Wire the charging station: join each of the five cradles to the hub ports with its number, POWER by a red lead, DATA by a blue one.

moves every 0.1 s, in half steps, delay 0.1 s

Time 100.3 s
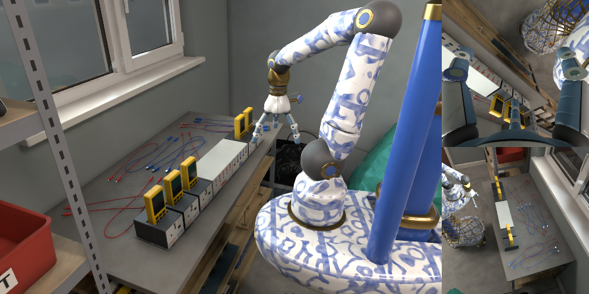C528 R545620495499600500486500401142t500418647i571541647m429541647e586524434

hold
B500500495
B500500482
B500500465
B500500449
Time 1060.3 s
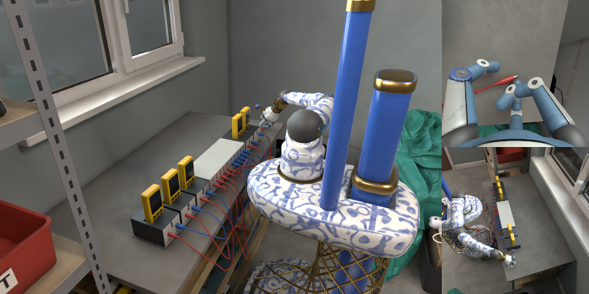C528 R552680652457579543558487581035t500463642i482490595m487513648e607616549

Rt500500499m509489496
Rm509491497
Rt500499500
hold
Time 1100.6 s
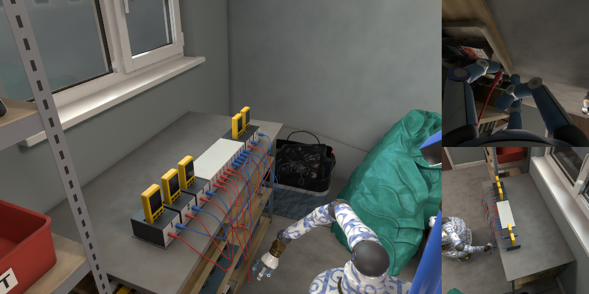C528 R538832519450582472549500413027t500462642i482490595m496502645e622723515

hold
R486498496500500497500
R469496492499500496500e474498501
R462496490500500494500e469500500
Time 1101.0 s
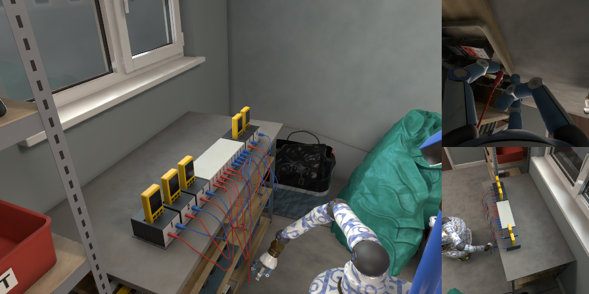C528 R535832518452583472549499413027t500462642i482490595m496502645e619723515

R465496490e464496502
R471498491500500497500e469494500
R478498493e479498500
R485498495e487500500
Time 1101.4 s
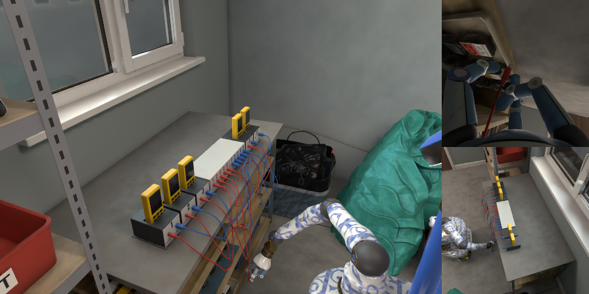C528 R529831516454584472549498413027t500462642i482490595m496502645e613723516

R489500496e487500500
R492500497
R493500498
hold
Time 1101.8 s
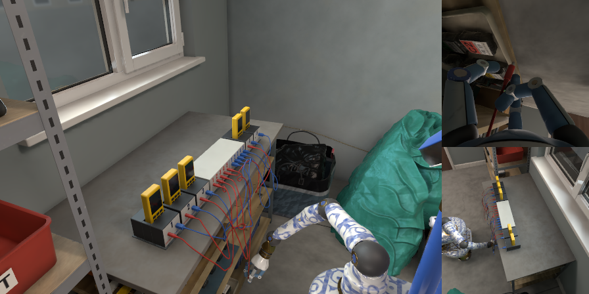C528 R527831515454584472549498413027t500462642i482490595m496502645e611722516

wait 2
R501498502
R505498503
R505498503
R503498503
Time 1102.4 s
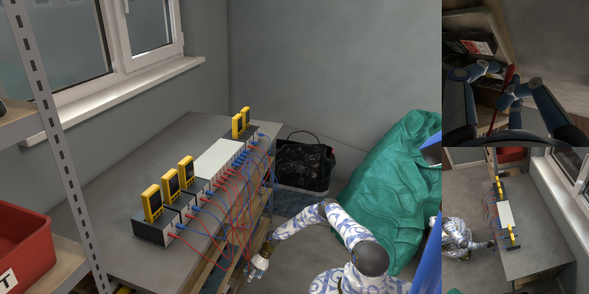C528 R527831516454584472549498413027t500462642i482490595m496502645e612722516

R503498503
hold
hold
hold
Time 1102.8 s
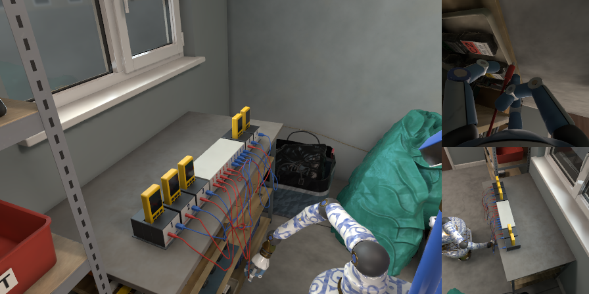C528 R528831516454584472549498413027t500462642i482490595m496502645e612722516

hold
R503498500
hold
R503500503
R501500502
hold
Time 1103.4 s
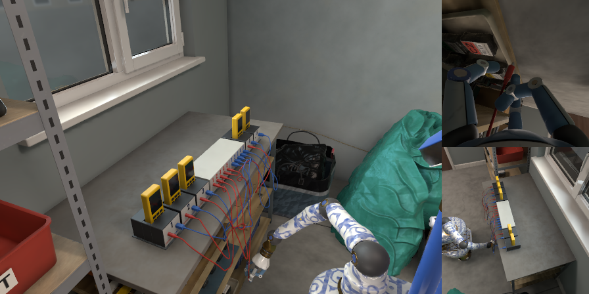C528 R528831516454584472549498413027t500462642i482490595m496502645e613722516

hold
hold
Rt500507499
Rt500519500
Rt500517501
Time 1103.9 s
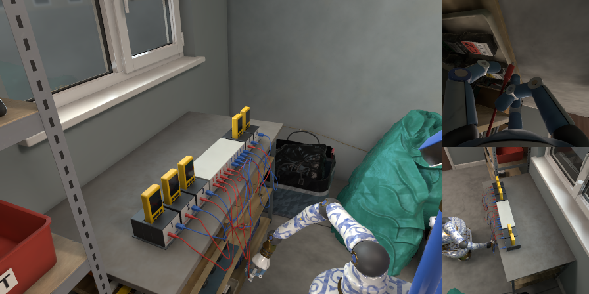C528 R528831516454584472549498413022t500469642i482490595m496502645e613722516

Rt500518500
Rt500519496
Rt500523491m501498498
Rt500525487m503493496
